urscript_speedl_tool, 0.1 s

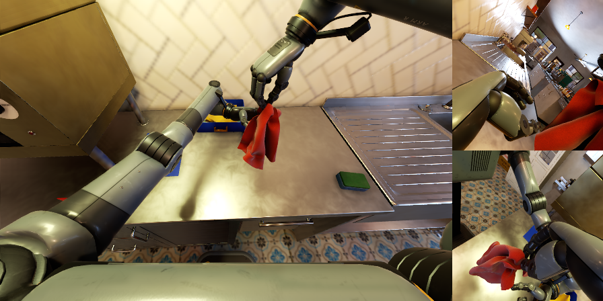R 108 229 342, 9 100 1, -96 9 -26, 0, tips 17 44 122, 25 58 123, 6 51 124, -14 43 56. L 122 388 414, 39 14 -91, -92 2 -39, 29, tips 17 -24 123, 26 -70 124, 6 -70 125, -13 -40 67. Base. Head 0 52. Camera 1465, 0 78 62, 100 0 0

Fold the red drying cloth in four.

speedl(in_tool([0.000, 0.000, 0.000, 0.00, 0.00, 0.00]), a=5) # right
rq_move(255) # right
set_thumb([0.000, 0.000, 0.000]) # right
set_index([0.000, 0.000, 0.000]) # right
set_middle([0.000, 0.000, 0.000]) # right
set_ring([0.000, 0.000, 0.000]) # right
speedl(in_tool([0.075, 0.014, 0.027, 0.00, 0.00, 0.00]), a=5) # left
rq_move(177) # left
set_thumb([0.000, 0.000, 0.000]) # left
set_index([0.000, 0.000, 0.000]) # left
set_middle([0.000, 0.000, 0.000]) # left
set_ring([0.000, 0.000, 0.000]) # left
set_base([0.000, 0.000, 0.00])
set_head([0.00, 0.00])
